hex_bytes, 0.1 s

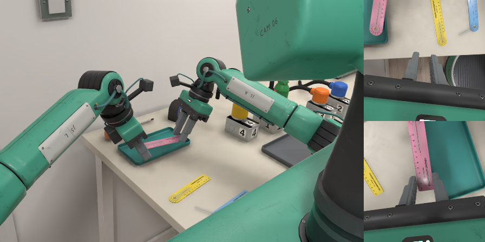R 36 556 924, -36 91 -21, -48 1 88, 29. L -56 499 737, 41 88 23, 49 0 -87, 21. Camera 626, 4 48 87, 100 -7 0

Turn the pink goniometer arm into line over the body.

7CA8B48478307EC7ACFFF7FF8007FF800800800CF9
